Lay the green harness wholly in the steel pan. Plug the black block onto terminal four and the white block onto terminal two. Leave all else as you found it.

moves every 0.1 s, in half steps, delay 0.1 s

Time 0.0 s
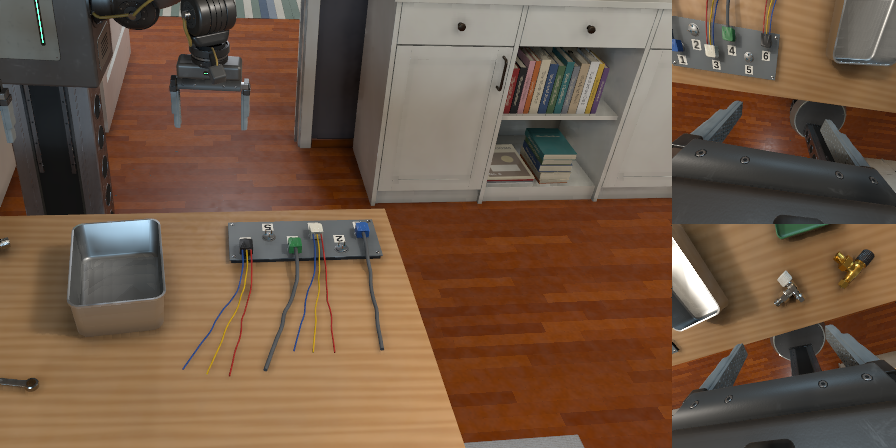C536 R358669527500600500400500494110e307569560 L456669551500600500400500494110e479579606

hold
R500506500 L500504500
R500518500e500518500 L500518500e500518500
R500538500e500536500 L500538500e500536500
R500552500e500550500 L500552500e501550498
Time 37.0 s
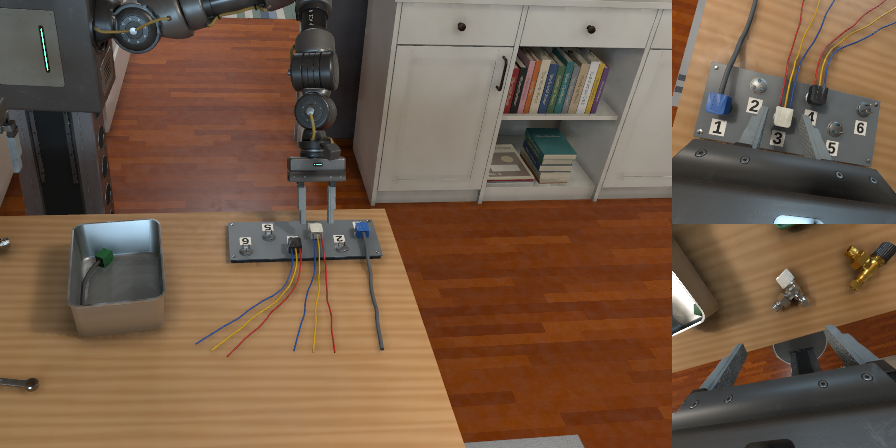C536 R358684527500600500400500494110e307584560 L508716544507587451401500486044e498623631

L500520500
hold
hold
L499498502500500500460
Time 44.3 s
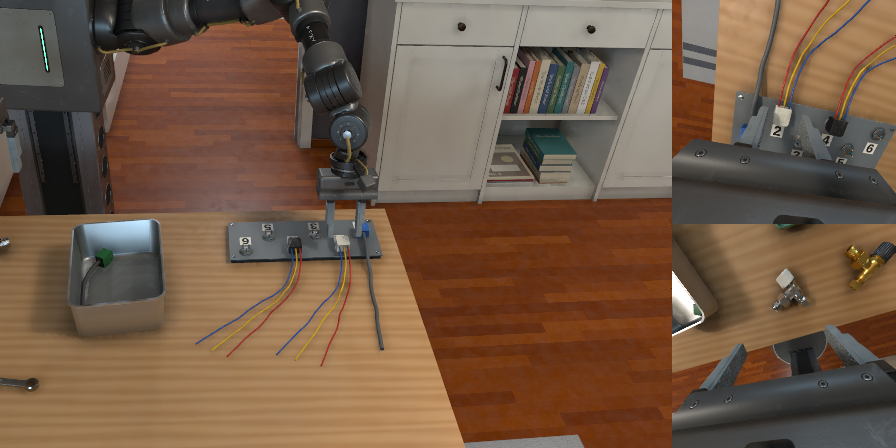C536 R358684527500600500400500494110e307584560 L521713533502598482401500486044e492620597

hold
hold
L500498500500500500460
L500498500500500500460
L500498500500500500460
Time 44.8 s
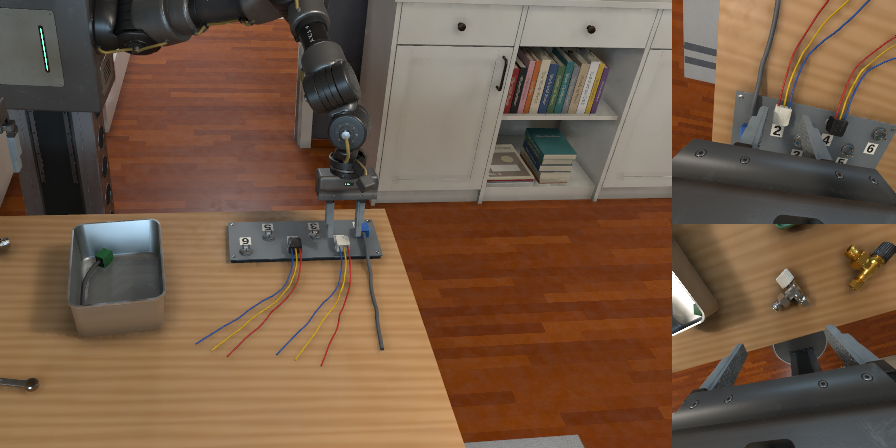C536 R358684527500600500400500494110e307584560 L521713533503599483401500486044e492619597

L500500500
hold
hold
L500498500500500500464
hold
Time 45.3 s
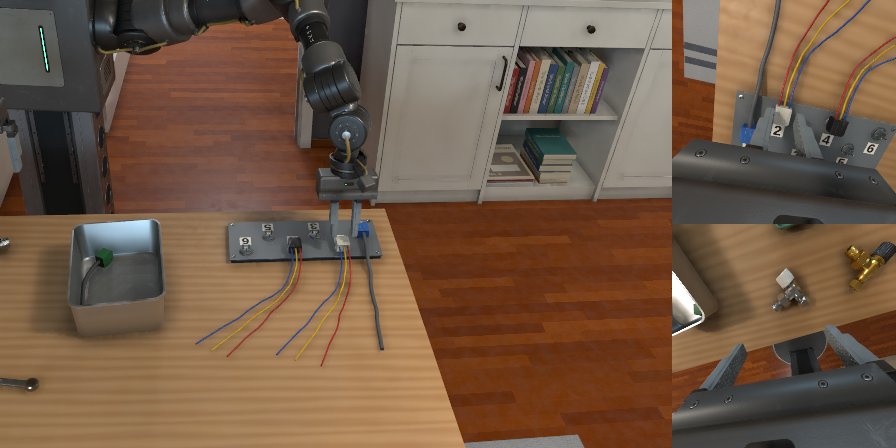C536 R358684527500600500400500494110e307584560 L521713533503599483401500486014e492619597

hold
hold
L500502500
L500510500
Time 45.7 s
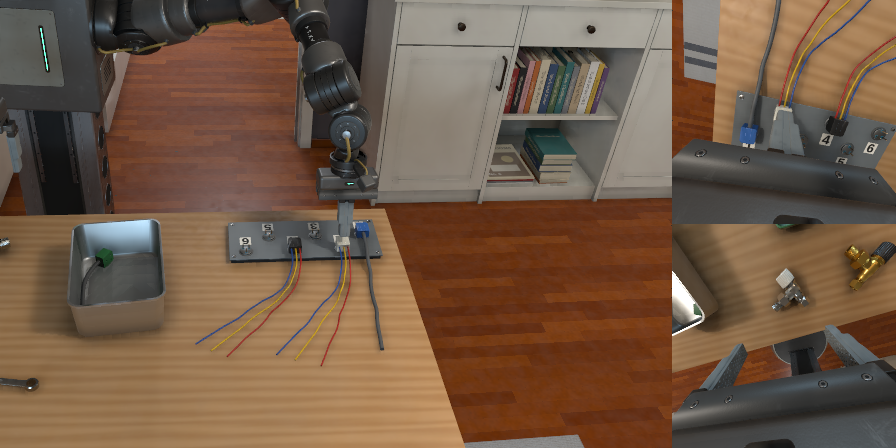C536 R358684527500600500400500494110e307584560 L521713533503599483401500486000e492619597

L499518502
L499520502
L499520502
L500520500
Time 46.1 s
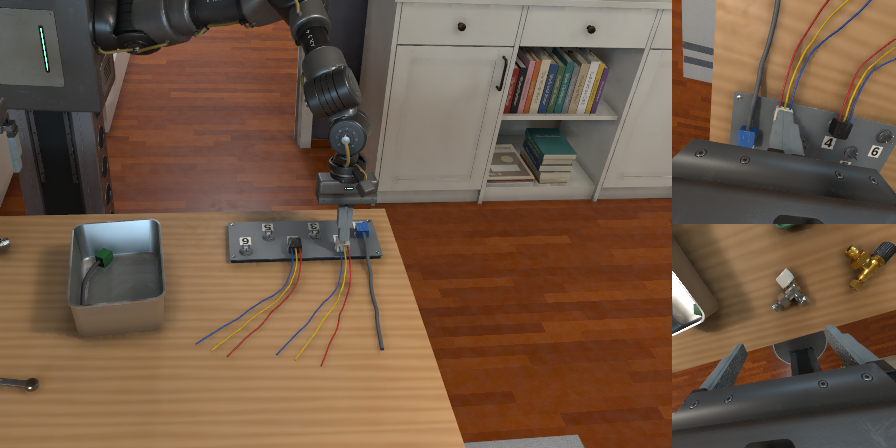C536 R358684527500600500400500494110e307584560 L521717533503599483401500486000e492621597

L500520497
L500524497
L500532497
L501536498
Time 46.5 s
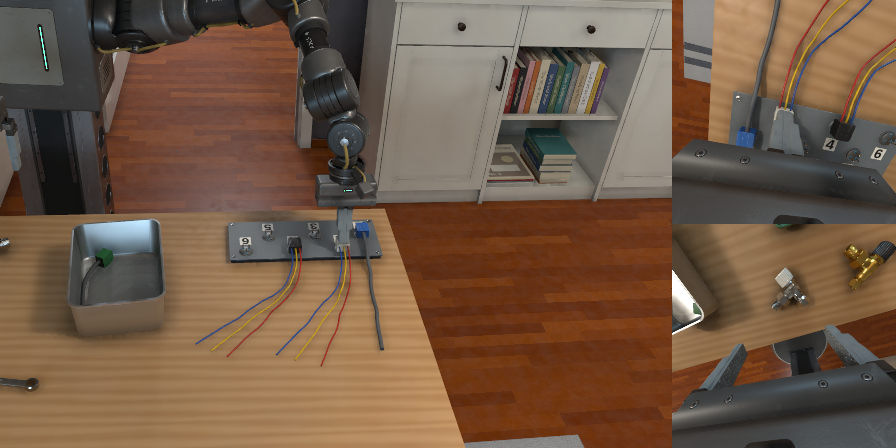C536 R358684527500600499400500494110e307584559 L521717533504598483401501486000e492622596

L501540498500500503500
hold
L501536496
L501530496
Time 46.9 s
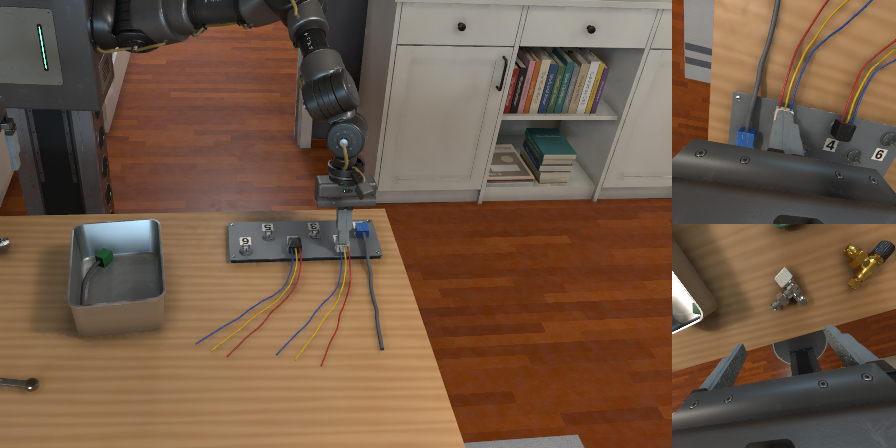C536 R357684528500600499400500494110e307584559 L521718533504598483401502486000e492622595

L500520497
L501514498
L501508498
L500506497
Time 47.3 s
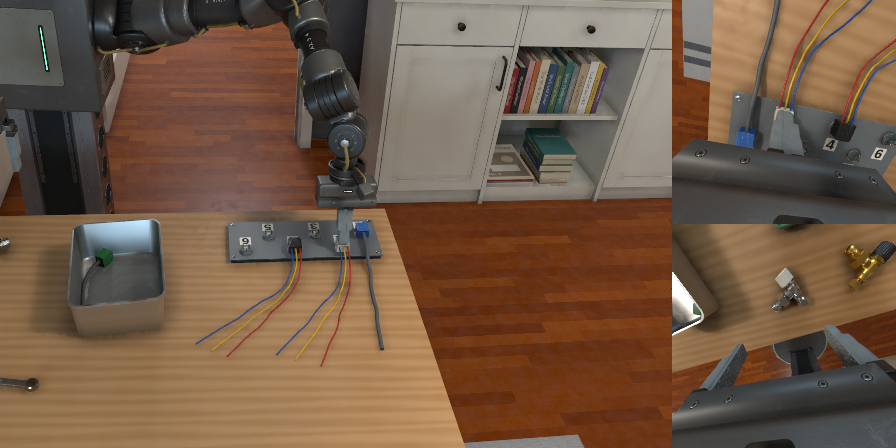C536 R358684527500600500400500494110e307584559 L521718533503599484401501486000e492622596

L500506497
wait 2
L500488497499500502540
L498466499499500502540
L493436500500500500540
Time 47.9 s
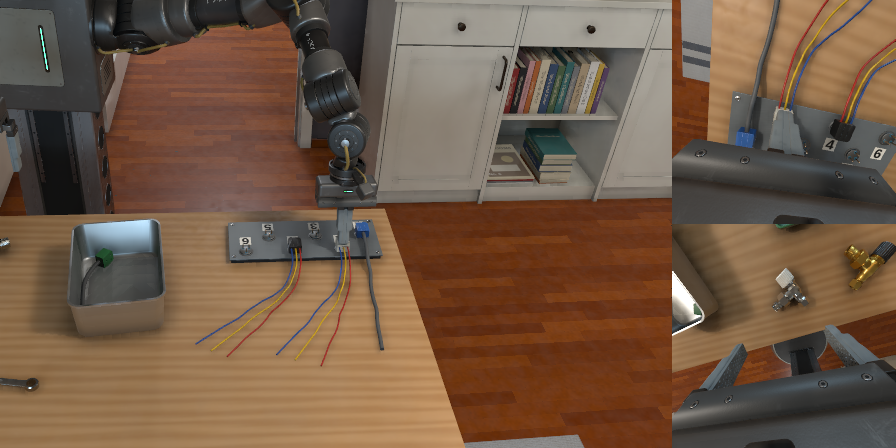C536 R358684527500600500400500494110e307584560 L521716533502599483401500486000e492621597

L481416503500500500540
L462410505498500499540
R497500500 L450418509500500500532
L452438510
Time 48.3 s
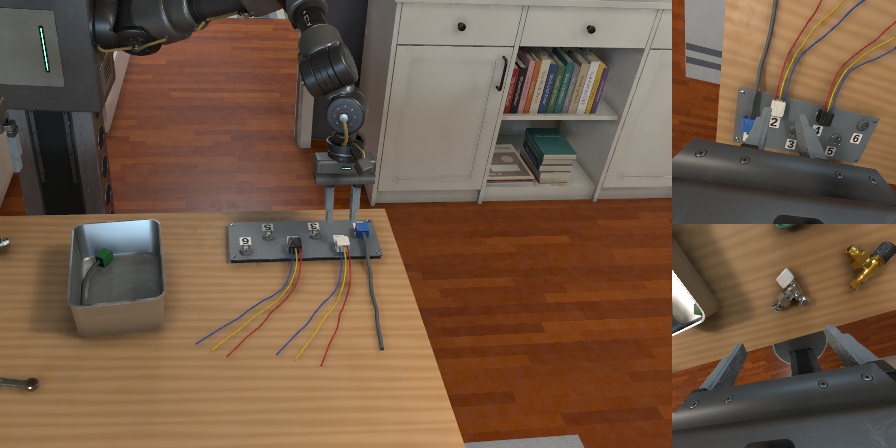C536 R358684527500600500400500494110e307584560 L517701534503598482401500486049e490611602

L461456507
L478478504
hold
hold
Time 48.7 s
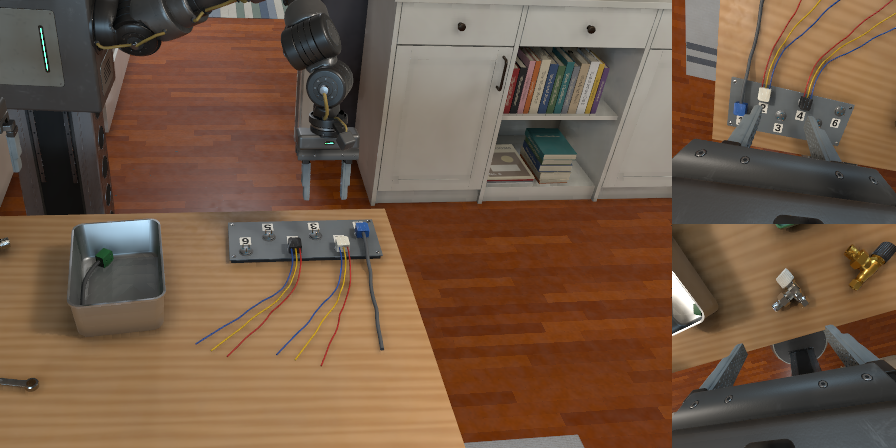C536 R358684527500600500400500494110e307584560 L510693535503598483401500486060e488608605

L500500500
hold
hold
hold
hold
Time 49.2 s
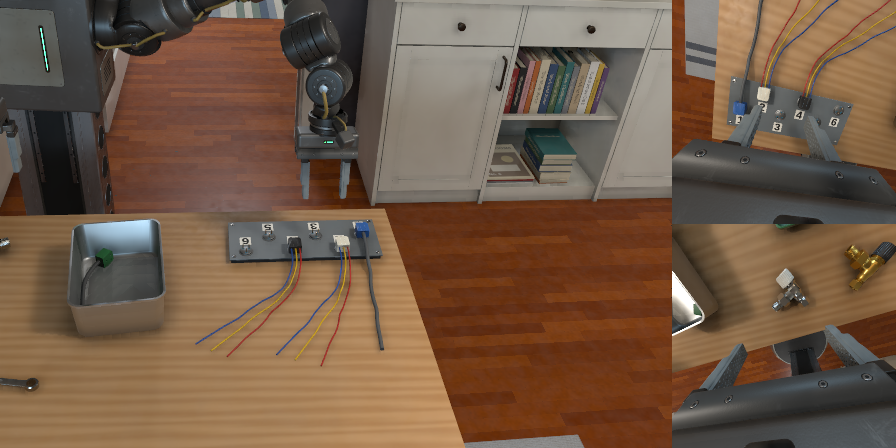C536 R358684527500600500400500494110e307584560 L510693535502599483401500486060e488608605

L497500500
hold
hold
hold
hold
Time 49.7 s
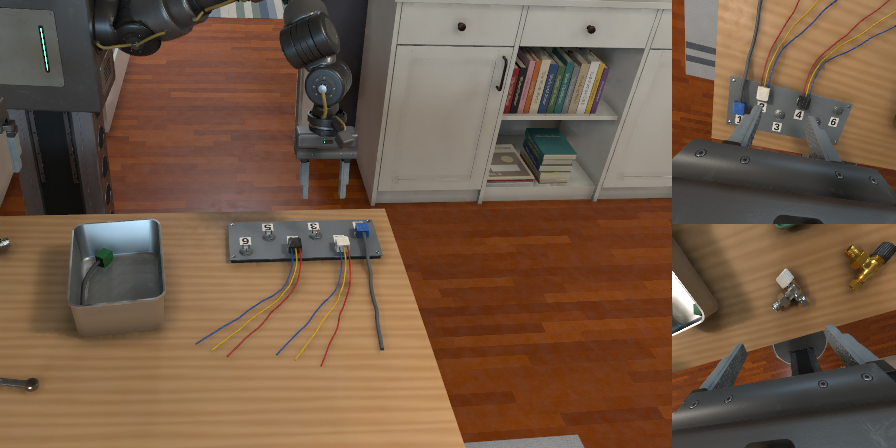C536 R358684527500600500400500494110e307584560 L510693535502599483401500486060e488607605

hold
hold
hold
hold
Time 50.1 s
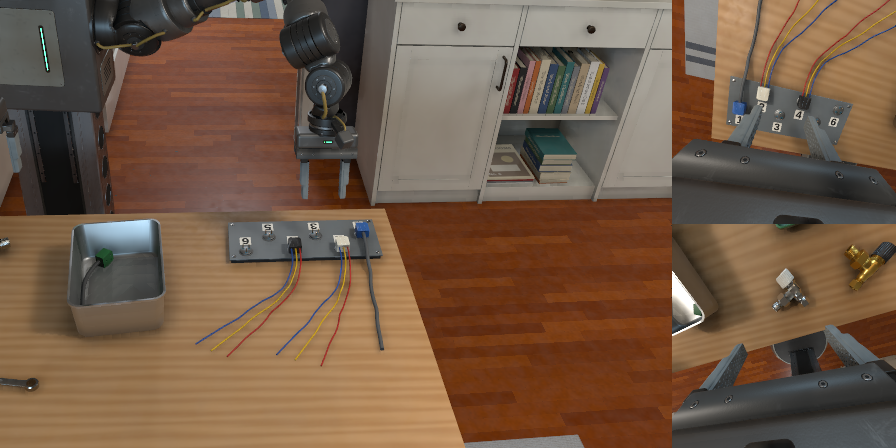C536 R358684527500600500400500494110e307584560 L510693535502599483401500486060e488607605

hold
hold
hold
hold
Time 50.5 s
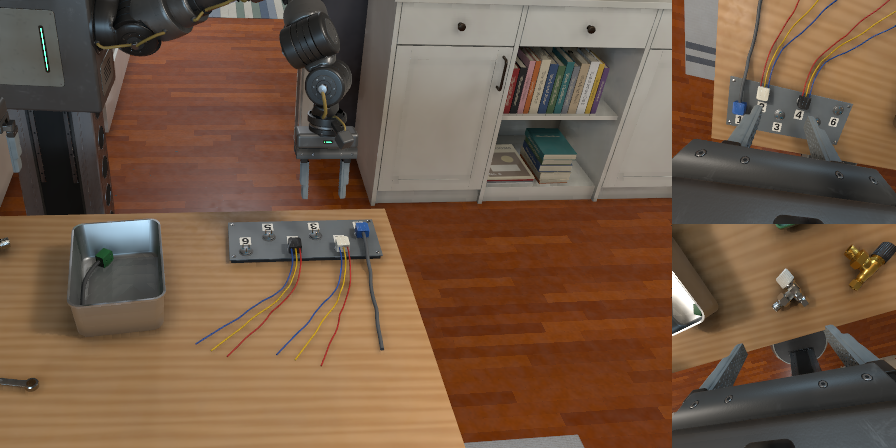C536 R358684527500600500400500494110e307584560 L510693535502599483401500486060e488607605

done
